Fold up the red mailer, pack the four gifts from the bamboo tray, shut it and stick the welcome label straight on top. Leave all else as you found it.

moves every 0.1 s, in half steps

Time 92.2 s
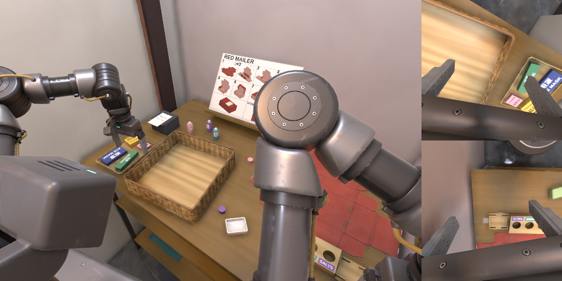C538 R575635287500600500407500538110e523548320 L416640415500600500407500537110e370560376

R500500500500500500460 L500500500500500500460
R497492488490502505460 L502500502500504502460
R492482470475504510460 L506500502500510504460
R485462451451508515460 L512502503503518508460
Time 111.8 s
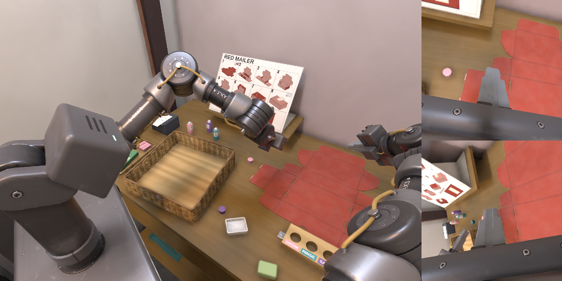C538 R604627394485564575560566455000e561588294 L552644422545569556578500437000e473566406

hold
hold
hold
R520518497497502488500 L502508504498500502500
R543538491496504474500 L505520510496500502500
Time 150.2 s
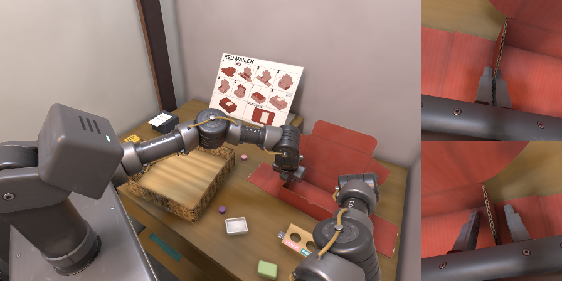C538 R618687383535583543578500437040e556616305 L569683411528590533577500437002e493606397

hold
hold
R508526503504500498460
R508530503
R508532503
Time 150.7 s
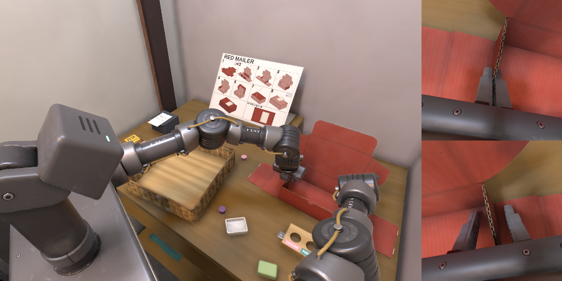C538 R618688382535583543578500437034e556616306 L569683411527590533577500437002e493607396

hold
hold
hold
hold
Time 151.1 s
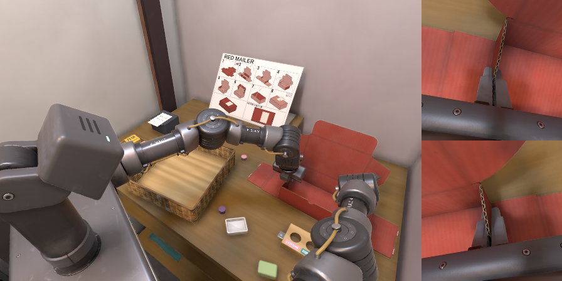C538 R618688382535584542578500437002e556616306 L569683411527590533577500437002e493607396

L500524500494500504511
L502514500498500502500
L502510500498500500500
L506502500
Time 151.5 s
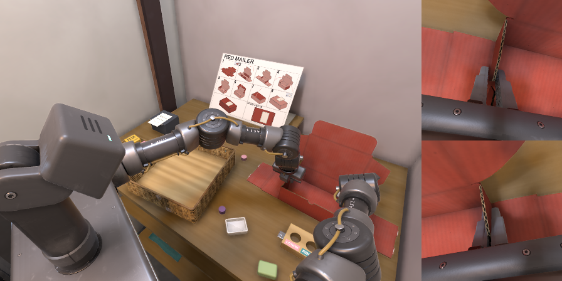C538 R618688382534584542578500437002e557616305 L569684410528590533577500437013e493607397

L508498503498500502500
L511496509496502504500
L515494519494502506500
L518492523492502507500
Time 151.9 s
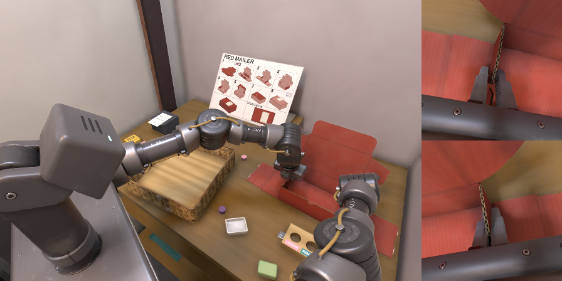C538 R618688382534584542578500437002e557616305 L570682412526591531577500436013e494606395

L515494515
hold
hold
hold
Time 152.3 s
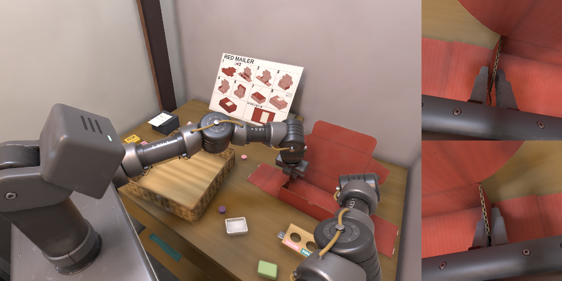C538 R618688382534584542578500437002e557616305 L572681413525592529577500436013e496606391

L504506504498500502487
hold
hold
L504504502500500500500
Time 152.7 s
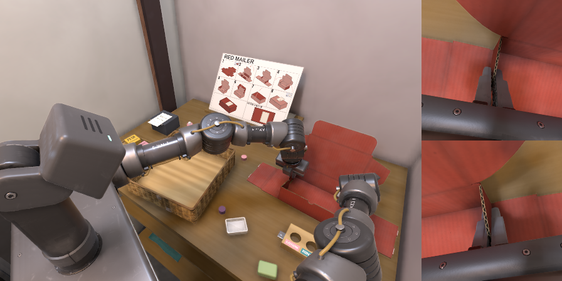C538 R618688382534584542578500437002e557616305 L572681414524593528577500436005e496607390

hold
hold
hold
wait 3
R504506502500500500500
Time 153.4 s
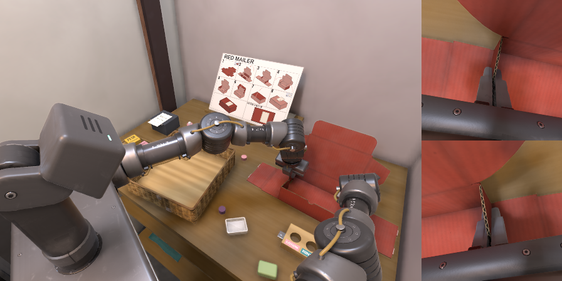C538 R618688382534584543578500437002e557616305 L571681414524593529577500436002e496606391

hold
hold
hold
L502506502
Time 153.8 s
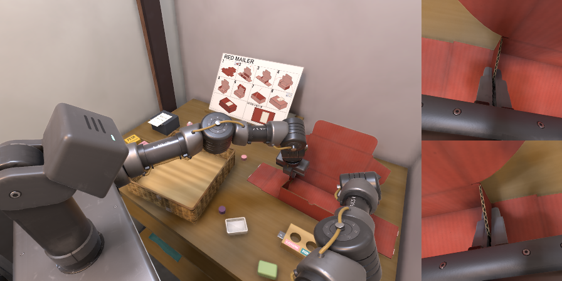C538 R618688382533585541578500437002e556615305 L572681414523593528577500436002e496606390

hold
R502502502500500500500
hold
hold
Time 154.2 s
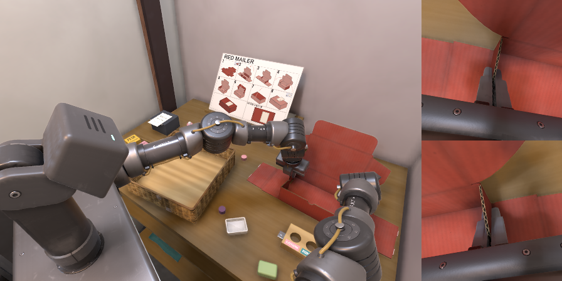C538 R618688382533585542578500437002e556615306 L572681414524593528577500436002e496606391

hold
R502502502500500500514
hold
R502502502502500498500
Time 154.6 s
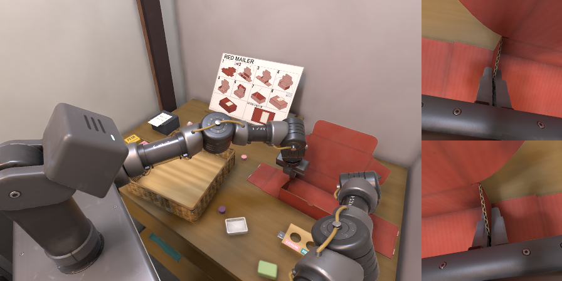C538 R618688382533585541578500437008e556616306 L572681414524593528577500436002e496606391

hold
hold
R504512504504500498500
R505522510508500493500
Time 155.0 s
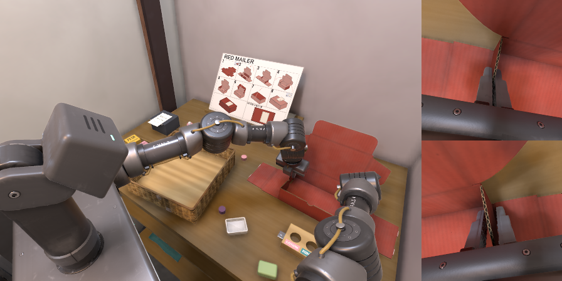C538 R618687382533584542578500437016e557615305 L572681414524593528577500436002e496606391

R505524508 L500510500504500498500
L498510498510498493500
L496512498511498489500
R502516502504500498500 L494512496513500489500
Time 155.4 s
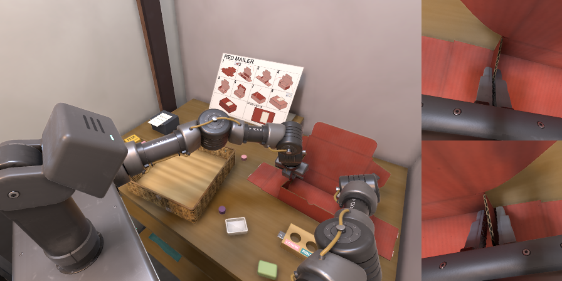C538 R619688383535583543578500437016e557616305 L572681413527590533577500436002e494606396

L496512496511500489500
L496512498509500491500
L498510498506500496500
hold
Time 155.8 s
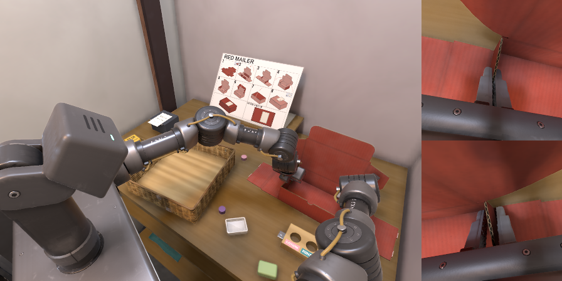C538 R618689382534584543578500438016e557616305 L571683412535585541576500436002e491606400

L500506500500498500500
hold
hold
R504520504506500496484 L500506502
R504524504
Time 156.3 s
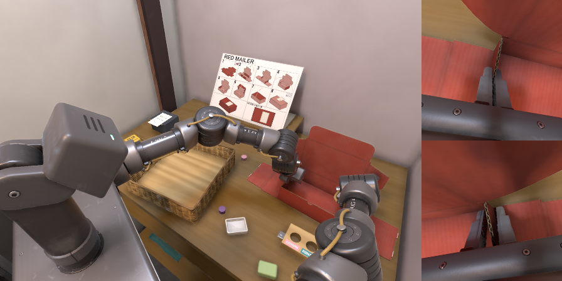C538 R618689382534584543578500438016e557616305 L571683412535584541577500436002e492606400

hold
hold
hold
hold
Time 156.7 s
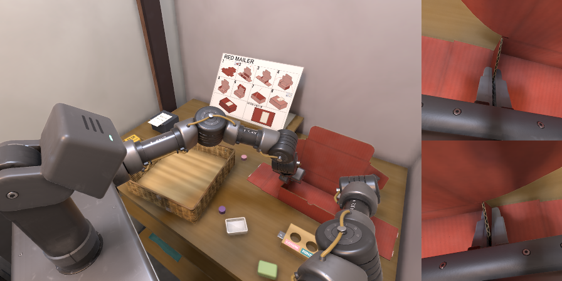C538 R619689382535583543578500437002e557616304 L571683412535584542577500436002e492606400

hold
hold
L502506502498500502512
hold
hold
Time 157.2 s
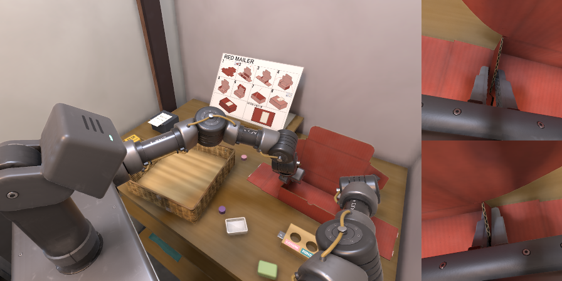C538 R619689382535583543578500437002e557616304 L571683412534584541577500436014e492607400

hold
L502498500
L498494496
L496488494
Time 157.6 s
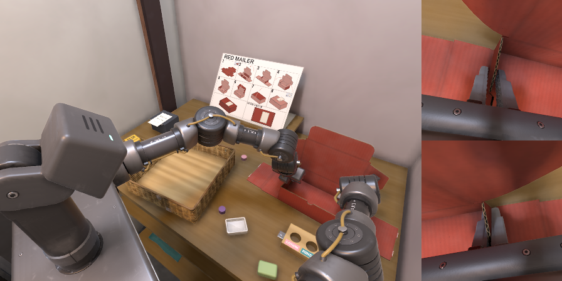C538 R619689382535583543578500437002e557616304 L570682412534585541577500436014e491606400

L496486494
L493478490
L489468485
L479454485
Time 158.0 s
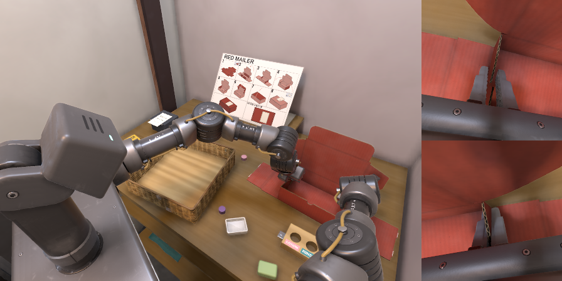C538 R619689382535583543578500437002e557616304 L568677409534584541577500436014e490602401

L466442494e477436520
L449450523498502502500e460424537
L435470569496502504500e438442564
L425494601e422472586
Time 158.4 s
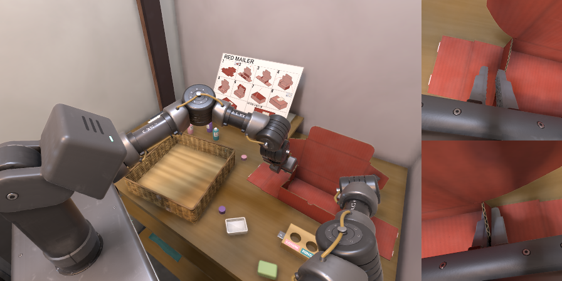C538 R619689382535583543578500437002e557616305 L558667413534585540576500435014e483590409

L421506612496502504500
L427520601496502504500
L435538583
L448552562
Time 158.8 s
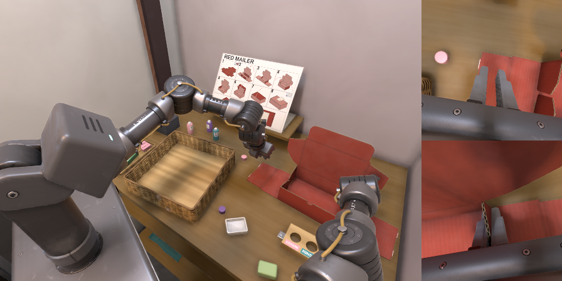C538 R619689382535583543578500437002e557616304 L543670433533586538576500435014e467591425

L461552543
L478536524
L493518509
L502506502
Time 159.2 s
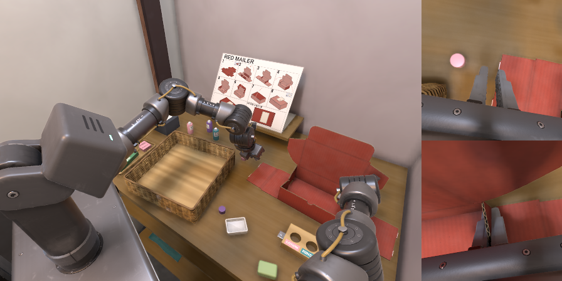C538 R619689382535583543578500437002e557616304 L537678439533586538576500435014e461595430

hold
hold
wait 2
L502500500
hold
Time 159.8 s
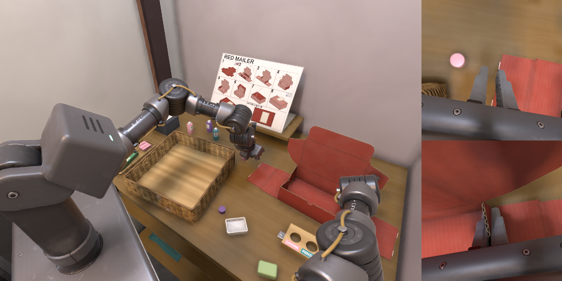C538 R619689382535583543578500437002e557616304 L537677439533586538576500435014e461595430

hold
hold
L504526502500500500486
L504550502
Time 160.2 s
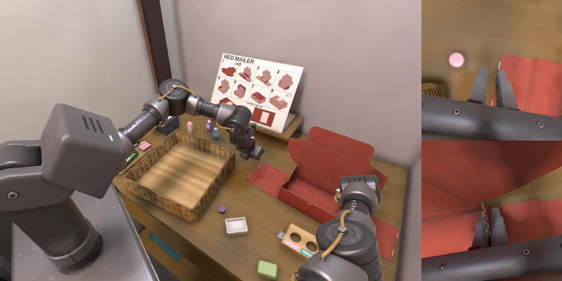C538 R619689382535583543578500437002e557616304 L537680439533586538576500435009e461596430

L502562500498502500500
L502556500
L504542500
L508528497
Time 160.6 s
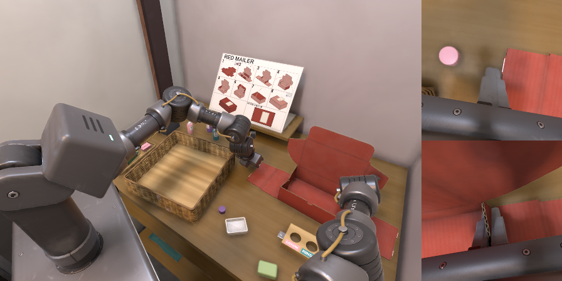C538 R619689382535583543578500437002e557616304 L538690438533587537575499434000e462603431

L510514493
L513508491
L519508487
L523508482
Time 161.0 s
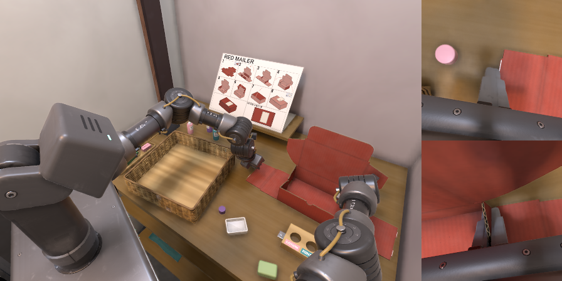C538 R618689382534584543578500438002e557616305 L538690437533586538576500435000e464604429

hold
R506522506 L517508491
hold
hold
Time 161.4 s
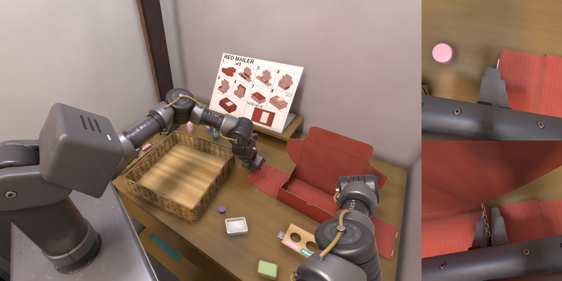C538 R618689382534583543578500438002e557617304 L539690437532587539576501435000e465604428

L514496493
L512484495496502496500
L512468495489502489500
R505524508 L513458491483502481500
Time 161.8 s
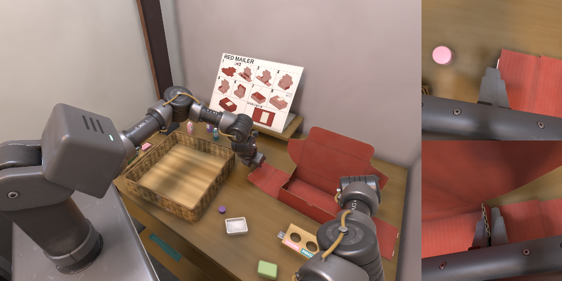C538 R619689382535583543578500437002e557616304 L540686437536587535575495434000e464602430

L523452482480502477500
L532452474481500479500
L540460467487500485500
L536472471
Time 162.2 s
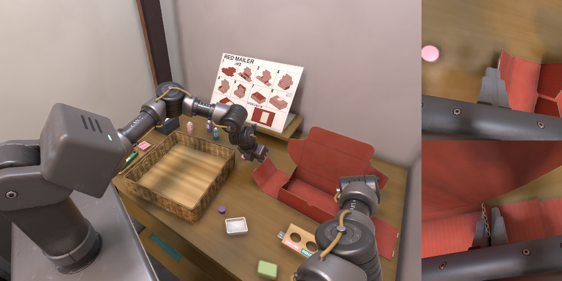C538 R619689382535583543578500438002e557617304 L544676433546585527574480436000e458599433

L508490493
L481506517
L464534537500502502500
L465558539502502504500
